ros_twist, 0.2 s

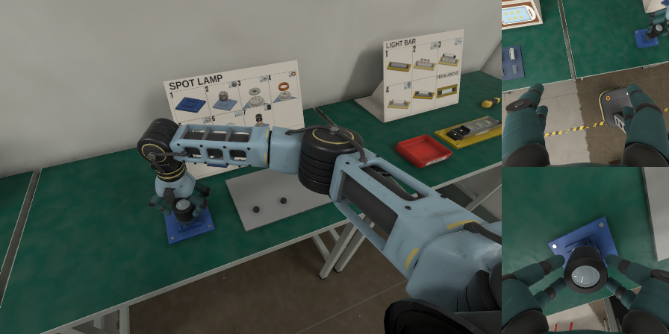R 515 -10 67, 0 0 -100, -43 -90 0, 50, tips 19 -33 118, 19 33 119, -19 35 119, -19 -34 119. L 301 393 321, 40 -12 -91, -23 -97 3, 112, tips 19 66 131, 19 -66 131, -19 -66 131, -19 66 131. Base. Head -23 46. Camera 127 -29 582, 64 -27 -72, -39 -92 0

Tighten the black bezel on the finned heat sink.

right_twist: {linear: {x: -0.008, y: -0.004, z: 0.115}, angular: {x: 0.07, y: -0.13, z: 0.00}}
right_gripper: {position: 0.056}
right_thumb: {thumb_x: 0.000, thumb_y: -0.007, thumb_z: 0.002}
right_index: {index_x: 0.000, index_y: 0.010, index_z: 0.003}
right_middle: {middle_x: 0.000, middle_y: 0.005, middle_z: -0.002}
right_ring: {ring_x: 0.000, ring_y: -0.005, ring_z: -0.003}
left_twist: {linear: {x: 0.000, y: 0.000, z: 0.000}, angular: {x: 0.00, y: 0.00, z: 0.00}}
left_gripper: {position: 0.112}
left_thumb: {thumb_x: 0.000, thumb_y: 0.000, thumb_z: 0.000}
left_index: {index_x: 0.000, index_y: 0.000, index_z: 0.000}
left_middle: {middle_x: 0.000, middle_y: 0.000, middle_z: 0.000}
left_ring: {ring_x: 0.000, ring_y: 0.000, ring_z: 0.000}
cmd_vel: {linear: {x: 0.000, y: 0.000}, angular: {z: 0.00}}
head: {pan: 0.00, tilt: 0.00}
